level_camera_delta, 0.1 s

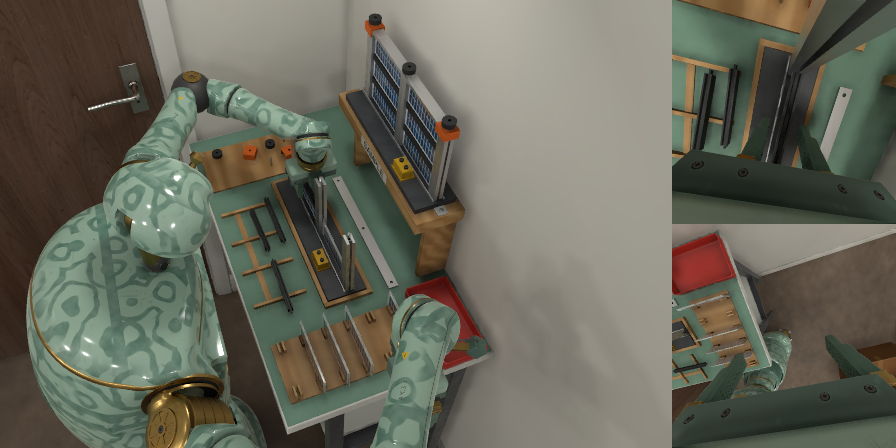R 131 992 433, 1 100 0, 32 0 -95, 110. L -57 1182 1026, -6 99 14, 93 1 37, 38. Base. Camera 1259, 1 79 61, 100 -1 0

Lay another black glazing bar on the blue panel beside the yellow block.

L500476500500500500500 B500500500
